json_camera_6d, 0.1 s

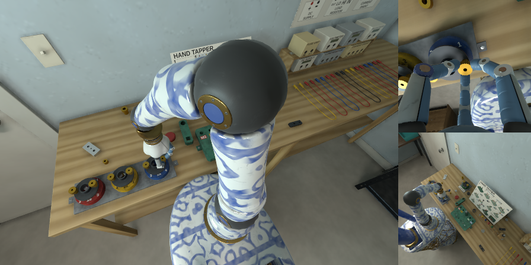R -144 102 656, 0 57 82, 90 35 -24, 19, tips 0 -17 145, 15 10 146, -14 9 146. Base. Head -22 55. Camera 675, 0 -57 -82
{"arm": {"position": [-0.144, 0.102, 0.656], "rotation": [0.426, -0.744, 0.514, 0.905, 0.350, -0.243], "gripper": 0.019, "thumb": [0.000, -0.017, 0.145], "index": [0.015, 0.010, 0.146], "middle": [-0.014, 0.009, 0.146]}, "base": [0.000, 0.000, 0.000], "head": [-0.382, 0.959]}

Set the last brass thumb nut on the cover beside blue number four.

{"arm": {"position": [-0.146, 0.101, 0.656], "rotation": [0.402, -0.753, 0.521, 0.916, 0.330, -0.229], "gripper": 0.020, "thumb": [0.000, -0.018, 0.145], "index": [0.016, 0.010, 0.146], "middle": [-0.015, 0.009, 0.146]}, "base": [0.000, 0.000, 0.000], "head": [-0.382, 0.959]}
